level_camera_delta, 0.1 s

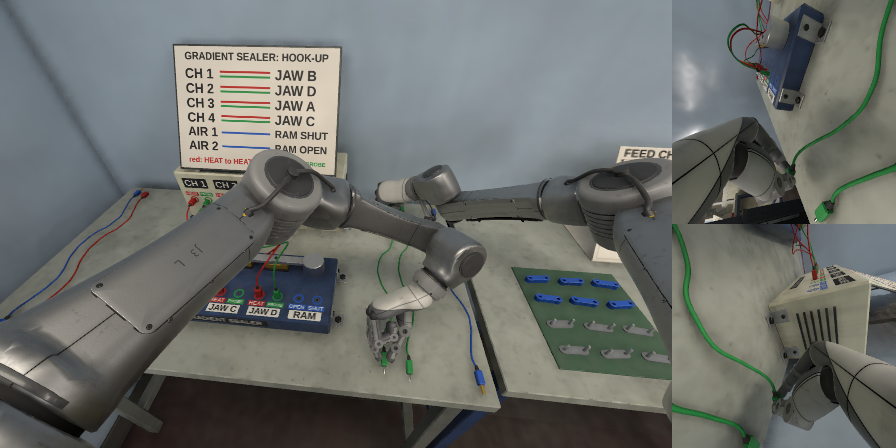R 164 540 703, 13 76 63, -98 0 20, 0, tips 17 39 134, 17 60 136, 7 49 67, -11 46 60. L 94 541 232, -8 77 -63, 99 0 -12, 0, tips 17 -42 134, 18 -63 135, 7 -49 67, -12 -46 60. Base. Head 0 41. Camera 583, 0 66 75, 100 0 0

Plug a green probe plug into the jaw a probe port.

R498463487499499503500t502519493i504478491m500500499r499501499 L484471510503499499500t505463480i507537479m500501500r500500500
